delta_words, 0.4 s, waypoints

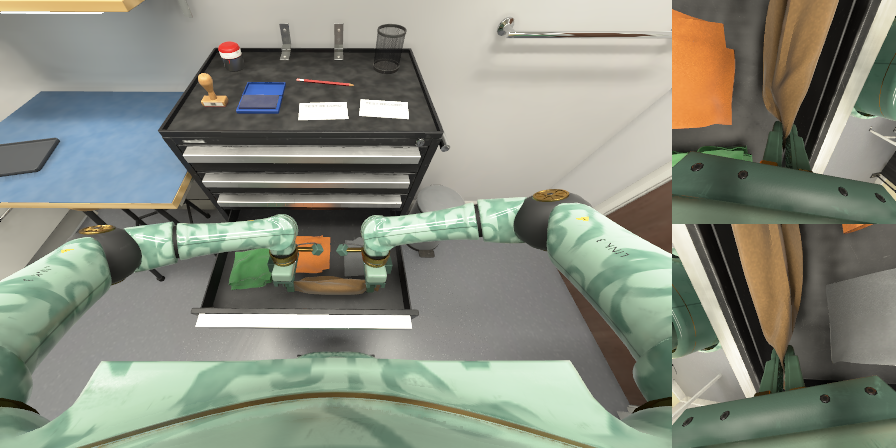R 99 646 190, 0 95 -32, 1 32 95, 5. L -130 647 192, 0 95 -32, -2 -32 -95, 7. Base. Head 0 58. Camera 1304, 0 85 53, 100 0 0

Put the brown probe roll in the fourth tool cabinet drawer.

R left 1 down 43 near 3 tipnear 5 close 5 L right 1 down 42 near 4 tipnear 5 B500500500
